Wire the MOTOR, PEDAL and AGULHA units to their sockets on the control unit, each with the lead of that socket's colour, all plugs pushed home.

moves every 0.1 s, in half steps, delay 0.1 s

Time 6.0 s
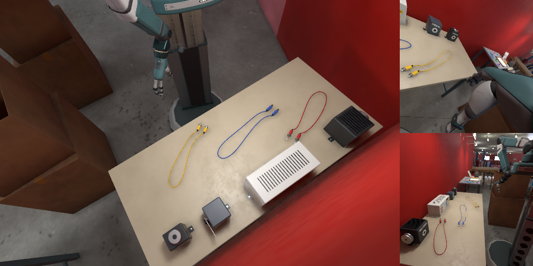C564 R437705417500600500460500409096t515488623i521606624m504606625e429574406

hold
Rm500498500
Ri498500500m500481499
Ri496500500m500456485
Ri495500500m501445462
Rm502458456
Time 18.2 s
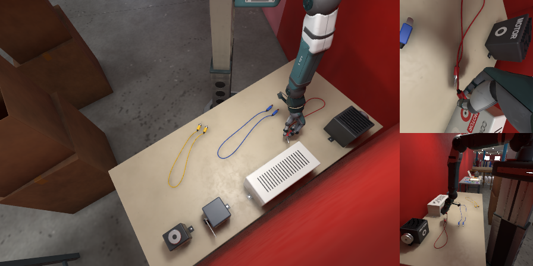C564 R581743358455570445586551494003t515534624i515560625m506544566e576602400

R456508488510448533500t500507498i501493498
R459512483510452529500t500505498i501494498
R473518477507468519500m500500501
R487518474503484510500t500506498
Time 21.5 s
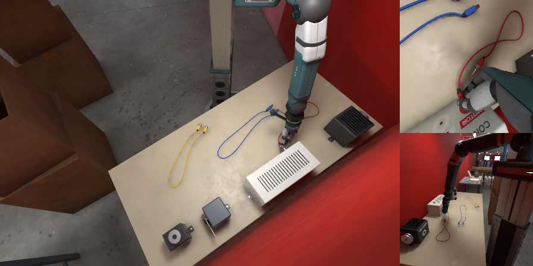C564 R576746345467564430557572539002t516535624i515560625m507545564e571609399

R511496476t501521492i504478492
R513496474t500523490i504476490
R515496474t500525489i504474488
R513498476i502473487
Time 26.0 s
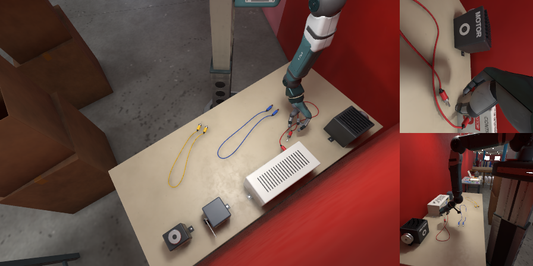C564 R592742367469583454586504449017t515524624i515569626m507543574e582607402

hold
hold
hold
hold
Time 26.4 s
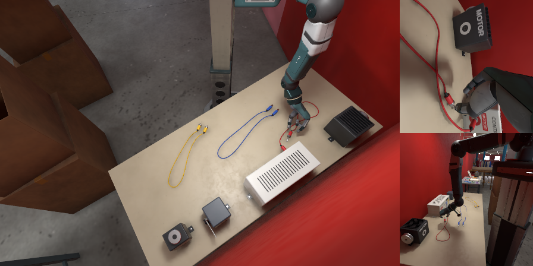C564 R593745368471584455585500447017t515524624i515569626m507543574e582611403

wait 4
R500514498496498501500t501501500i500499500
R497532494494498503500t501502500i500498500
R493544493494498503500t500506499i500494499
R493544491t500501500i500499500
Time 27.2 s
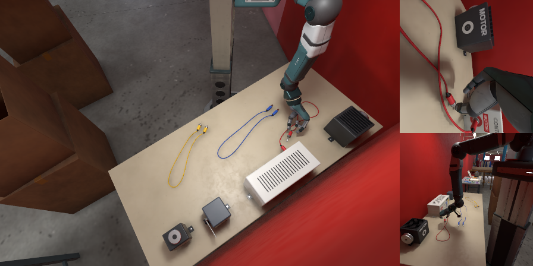C564 R593750367471583452585500448015t515526624i515568626m507543574e581617404

R495538493
R497526494498500500500
R500514498
hold
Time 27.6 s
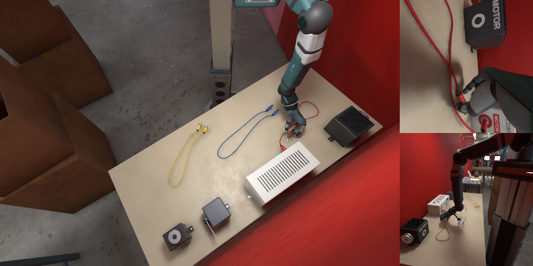C564 R591757365470582451585500448013t515527624i516567626m507543574e580623405

hold
Rt500505500i500495500
hold
Ri500494500
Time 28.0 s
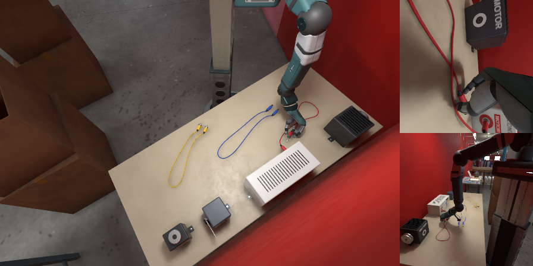C564 R591757365470582451586500448011t515528624i515566626m507543574e580623405

Rt500504500i500493500
Rt500504500i500493500
Rt500505500i501493500
Rt501502499i501495498
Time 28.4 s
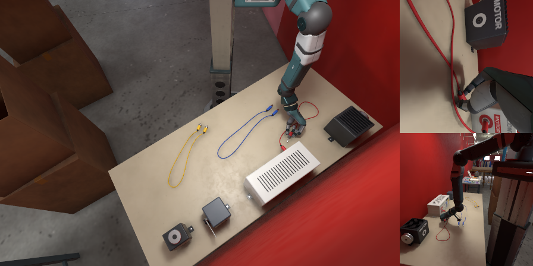C564 R592757365471582450586499448004t515532625i515561627m507543574e580623405

R500498500t501506498i502491497m500500499
R505480505500498500500t501511496i502487495m500500497
R516458514500494502500t501510497i501491497
R541448533502478512500t501506498i501495498m500500497
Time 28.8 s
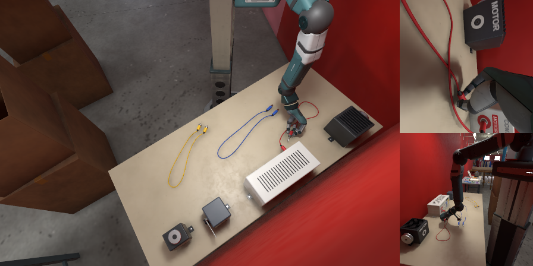C564 R592754366471582450586500449003t515533624i516558626m507543572e581622405

R565448552503462522500t501507498i501493498m500500497
R578460560504452530500t501508498m500500497
R578474560505446536500t501509498i502491497m500500497
R576484559505442538500t501510497i502489496m500500497
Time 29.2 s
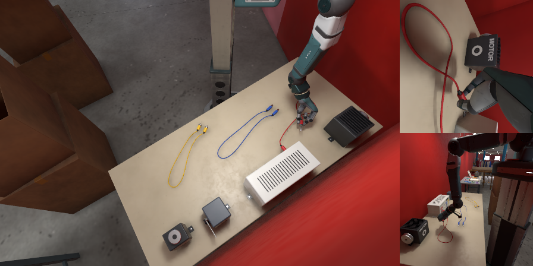C564 R605744376472578444595515475003t515533624i516559626m507543568e591610407

R576490557503440536500t501511497i502488496m500500497
R578498555502440534500t501512496m500500497
R577502553502442534500
R581506548502442532500m500501498
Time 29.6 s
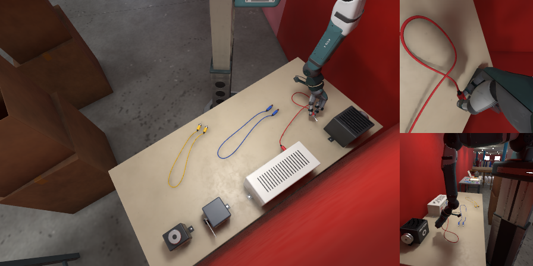C564 R621743387479572434590541516003t515533624i516559626m507544565e604603415

R580512540501448526500
R568518524500464516500
R549520508501482508500
R526514501
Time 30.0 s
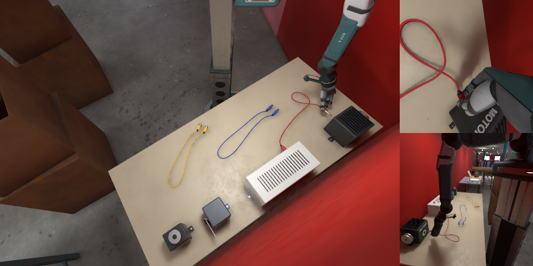C564 R637746393490569429572554543003t515533624i516559626m507545563e614605425

Rt501510497i501490496
Rt501506499i501493498
R502498502t501505499i501494498m500500501
hold
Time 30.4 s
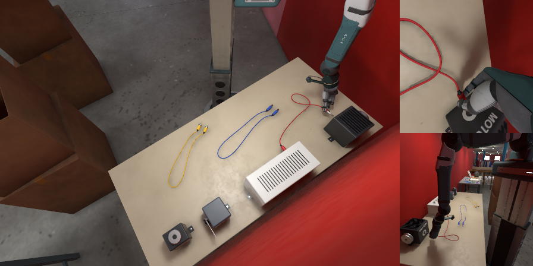C564 R638747393490570429572554543004t515533624i516559626m507545564e614606425

Rm500500502
hold
hold
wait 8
R505500493499506494500
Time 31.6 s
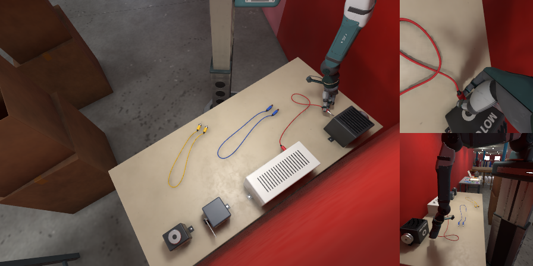C564 R638747393490570429572554543004t515532624i516559626m507545565e614606425

R510500487499512490500
R512500486501512490500
R511500489
R509500489500502498500
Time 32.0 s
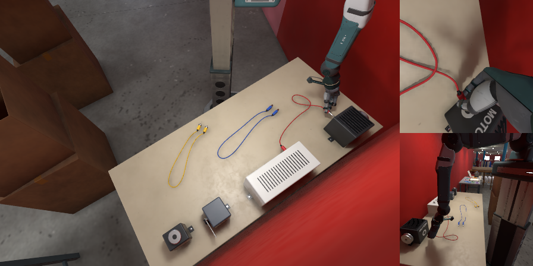C564 R640747391489570430577550538004t515532624i516559626m507545565e614606425

R507500489
Rt500507498
Rt500506498i500495499
hold
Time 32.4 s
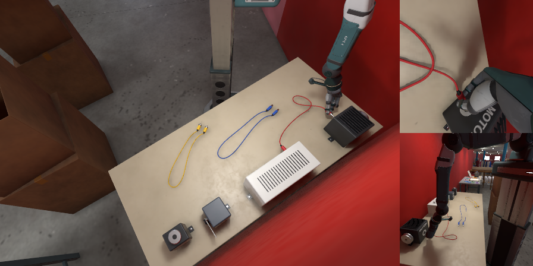C564 R641747389489570430578550537004t516532624i516559626m507545565e614607425

hold
R503498494t502509498i502490497
R506498487t502512497i502487496m500500499
R508498483500500500500i502487495
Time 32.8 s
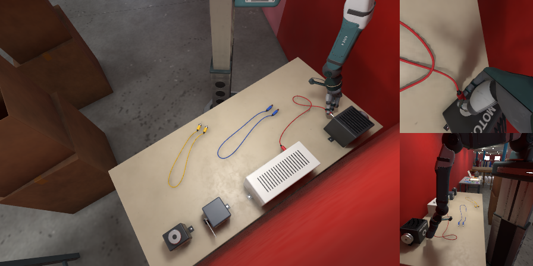C564 R641747389489570430578550537004t515533624i516559626m507545565e614607425

R510498483t502513496i502487495m500500498
R512498480t502516495i502485495
R511500478498500500500t502519493i503482493
R511498478t502521492i503480492
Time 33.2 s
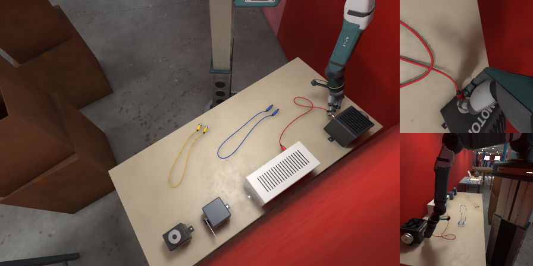C564 R643747386488570430578551537003t516533624i516558626m507545564e613608424

R513496474t502523491i504477490
R515498472t501525490i504475489
R515498472t502527489i505474488
hold
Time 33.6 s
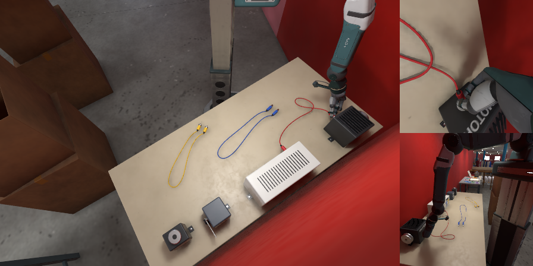C564 R645747384488570429577551537003t517534624i516558625m507545563e613609424

Rt501526489i505473487
hold
hold
R504498487
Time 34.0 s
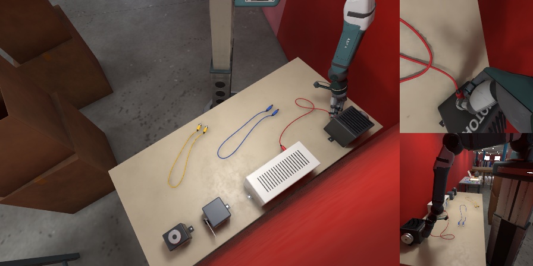C564 R645746383488570430577551537002t517534624i517558626m507545563e613609424

R499498494
R496498499
R494498503
hold
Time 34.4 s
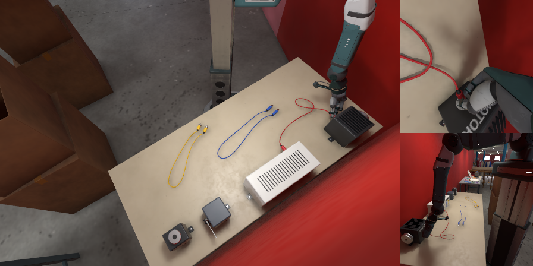C564 R644746384488570429578551537002t516534624i517559626m507545563e613608424

R496498501
Rt504525489m500501499
hold
Rt503519493i503479491
Rt501507498i501493498m500499500
R498500498t500499500i500501500m500499501
Rt499497500i499503500
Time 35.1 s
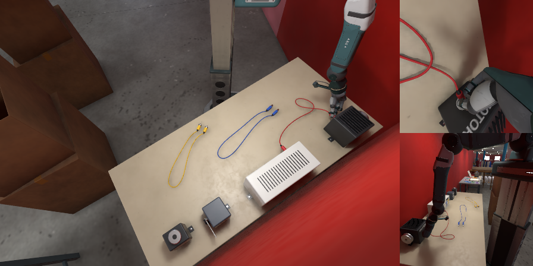C564 R644746384489569429578551537003t516534624i518559626m507545562e613608424

R498496502t499499500i499500500
R498482516500498500500t500498500i500501500
R496464535502496500500t500494500i499505499m500500501
R488444544506502501500t500493500i499508499m500500502
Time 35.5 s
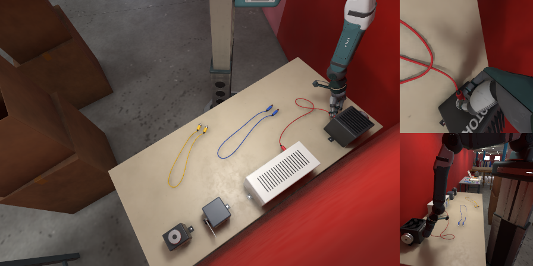C564 R644744386489570429578551538007t515532624i517562626m507545563e614604425

R477428541510512499500t500494500m500498507
R467428526522532499500i499503500m499498508
R461438511530552500500m499499507
R462446503534562500500m499501504
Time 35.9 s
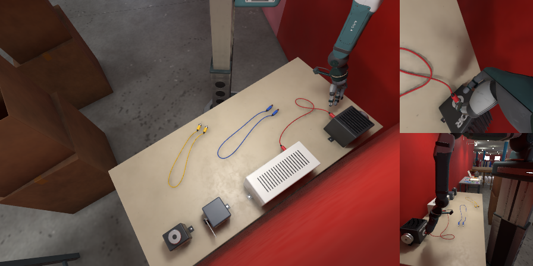C564 R639730394480577439583546531016t515525624i515570625m506542571e613587425

R464452501534566502500m500501502
R464456499533566502500m500501502
R463460497529566502500
R463462497527566505500
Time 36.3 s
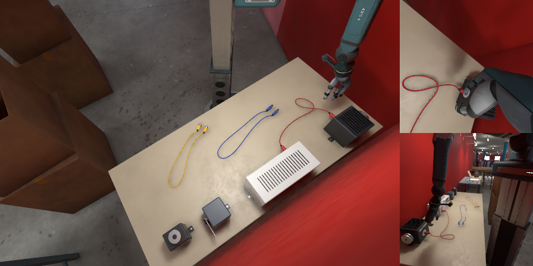C564 R631722395461586469590543505017t515525624i515570625m506543573e610578423

R465464496527566507500
R465466496525568507500
R465466496523568507500
R464468499521568509500
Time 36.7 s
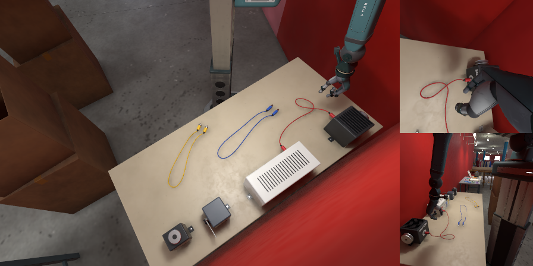C564 R623714397452587512580549466017t515525624i515569625m506544574e602571420

R463468497519568510500
R464470499518568512500
R464470499518568512500
R464470501516568514500
